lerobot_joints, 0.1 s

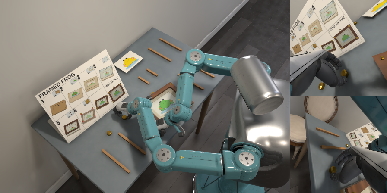R joints 108 0 -102 100 49 -74 92, 498 112 29, 7 2 -100, 95 32 7, 34, tips 15 23 124, 24 71 125, 6 71 125. L joints 94 16 -83 73 46 -66 57, 690 49 29, 7 0 -100, -99 11 -7, 34, tips 15 -22 124, 24 -71 125, 7 -71 125. Torso joints 188. Base. Camera 320 742 1234, 20 -56 -80, -94 -33 -1
{"right_j1.pos": 107.5, "right_j2.pos": 0.1, "right_j3.pos": -102.4, "right_j4.pos": 100.0, "right_j5.pos": 49.2, "right_j6.pos": -74.4, "right_j7.pos": 91.6, "right_grip.pos": 35, "right_thumb_x.pos": 15.3, "right_thumb_y.pos": 22.6, "right_thumb_z.pos": 124.2, "right_index_x.pos": 23.5, "right_index_y.pos": 71.0, "right_index_z.pos": 125.1, "right_middle_x.pos": 6.3, "right_middle_y.pos": 71.1, "right_middle_z.pos": 124.9, "left_j1.pos": 94.1, "left_j2.pos": 15.8, "left_j3.pos": -83.4, "left_j4.pos": 73.5, "left_j5.pos": 46.3, "left_j6.pos": -66.4, "left_j7.pos": 57.3, "left_grip.pos": 35, "left_thumb_x.pos": 15.0, "left_thumb_y.pos": -22.3, "left_thumb_z.pos": 124.0, "left_index_x.pos": 23.5, "left_index_y.pos": -71.3, "left_index_z.pos": 125.0, "left_middle_x.pos": 6.7, "left_middle_y.pos": -71.0, "left_middle_z.pos": 125.0, "t1.pos": 187.8, "forward.pos": 0.0, "left.pos": 0.0, "turn_left.pos": 0.0}

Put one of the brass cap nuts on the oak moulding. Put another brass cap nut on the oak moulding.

{"right_j1.pos": 106.2, "right_j2.pos": -0.1, "right_j3.pos": -103.3, "right_j4.pos": 99.6, "right_j5.pos": 47.5, "right_j6.pos": -73.9, "right_j7.pos": 92.2, "right_grip.pos": 29, "right_thumb_x.pos": 15.3, "right_thumb_y.pos": 26.1, "right_thumb_z.pos": 124.2, "right_index_x.pos": 23.5, "right_index_y.pos": 66.5, "right_index_z.pos": 125.1, "right_middle_x.pos": 6.3, "right_middle_y.pos": 66.2, "right_middle_z.pos": 124.9, "left_j1.pos": 92.9, "left_j2.pos": 15.7, "left_j3.pos": -83.7, "left_j4.pos": 73.1, "left_j5.pos": 45.2, "left_j6.pos": -65.3, "left_j7.pos": 57.7, "left_grip.pos": 29, "left_thumb_x.pos": 15.0, "left_thumb_y.pos": -26.8, "left_thumb_z.pos": 124.0, "left_index_x.pos": 23.5, "left_index_y.pos": -66.8, "left_index_z.pos": 125.0, "left_middle_x.pos": 6.6, "left_middle_y.pos": -67.5, "left_middle_z.pos": 125.0, "t1.pos": 187.9, "forward.pos": 0.0, "left.pos": 0.0, "turn_left.pos": 0.0}
